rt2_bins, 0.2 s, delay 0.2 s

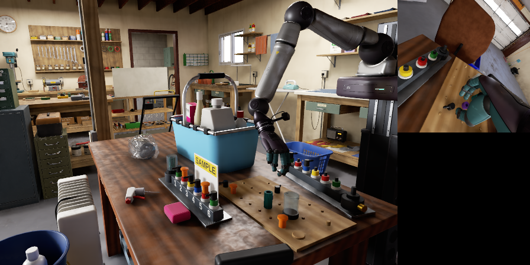R 531 -6 92, 0 0 -100, 15 99 0, 26, tips 15 26 124, 23 68 125, 6 67 125, -10 41 65, -21 39 60. Base. Camera 1166 652 435, -44 -87 -22, -89 45 -3

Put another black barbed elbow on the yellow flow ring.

0 128 128 122 128 128 128 185 128 128 128 128 128 128 128 128 128 128 128 128 128 128 128 128 128 128
